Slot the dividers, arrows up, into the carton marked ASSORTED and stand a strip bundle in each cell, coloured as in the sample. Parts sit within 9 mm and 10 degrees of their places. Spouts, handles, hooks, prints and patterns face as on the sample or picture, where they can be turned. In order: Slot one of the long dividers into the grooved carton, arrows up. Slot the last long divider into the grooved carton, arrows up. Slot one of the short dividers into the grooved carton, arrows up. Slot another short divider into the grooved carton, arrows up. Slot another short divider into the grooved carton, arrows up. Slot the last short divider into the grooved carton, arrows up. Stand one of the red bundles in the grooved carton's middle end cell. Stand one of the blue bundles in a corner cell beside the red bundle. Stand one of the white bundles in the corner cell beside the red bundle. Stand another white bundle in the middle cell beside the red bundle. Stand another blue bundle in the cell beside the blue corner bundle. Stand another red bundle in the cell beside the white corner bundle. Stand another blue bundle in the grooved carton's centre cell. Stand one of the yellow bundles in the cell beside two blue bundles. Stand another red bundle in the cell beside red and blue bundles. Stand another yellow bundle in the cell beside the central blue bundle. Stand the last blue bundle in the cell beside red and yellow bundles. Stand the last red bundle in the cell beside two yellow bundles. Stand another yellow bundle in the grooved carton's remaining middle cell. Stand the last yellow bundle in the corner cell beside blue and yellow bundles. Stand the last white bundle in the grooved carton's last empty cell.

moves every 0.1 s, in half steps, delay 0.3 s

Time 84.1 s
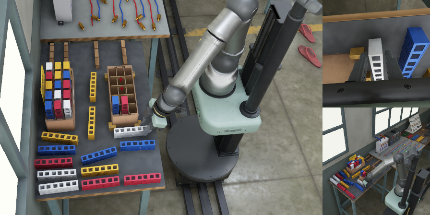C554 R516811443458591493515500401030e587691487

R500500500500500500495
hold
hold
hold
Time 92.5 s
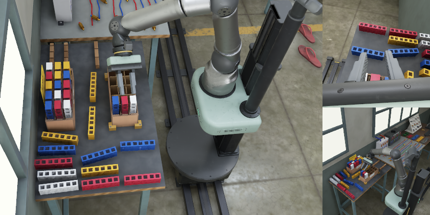C554 R499767447517561422409480464031e571693491

R475520454518480525500
R472522456518478525500
R470520455518478525500
R473520454519480524500
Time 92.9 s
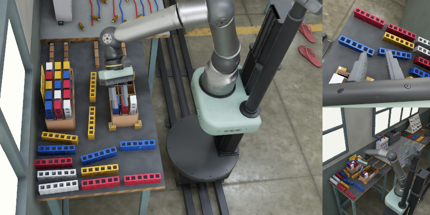C554 R493771437516574435421470446031e568696483

R473520454519480524500
R470520455518478525500e494526453
R470520455518478525500
R471520453518478525500
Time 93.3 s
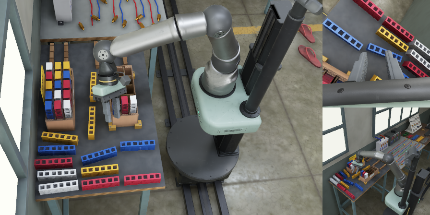C554 R487776427511585449438466430031e566701474

R470518455518480525500
R471518453518480525500
R471518453518478525500
R469518453519478524500
